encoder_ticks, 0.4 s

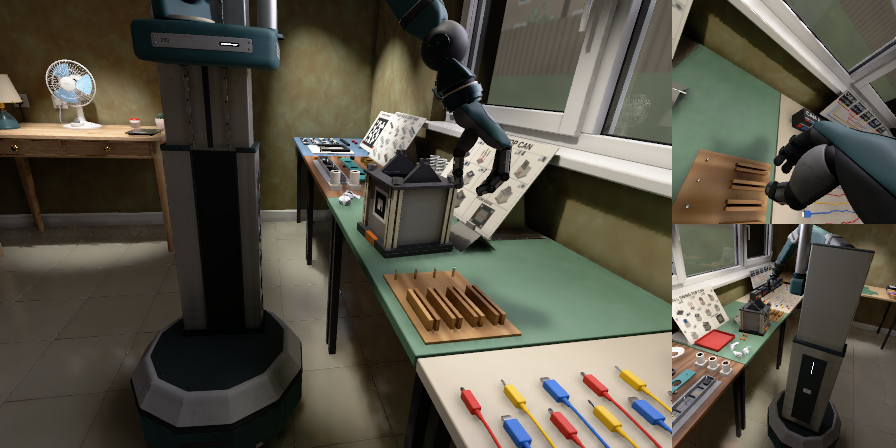R joints -55 68 70 13 -11, 440 559 942, 2 -17 -98, 43 89 -15, 22, tips 15 28 124, 23 65 125, 6 65 125. Torso joints 829. Base. Camera 1024 240 1095, -92 12 -36, 11 99 5
1421,2824,2843,2194,1919,22,15,28,124,23,65,125,6,65,125,829,0,0,2048

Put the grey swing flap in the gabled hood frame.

1429,2888,2789,2186,1904,23,15,28,124,24,66,126,6,65,125,829,0,0,2048
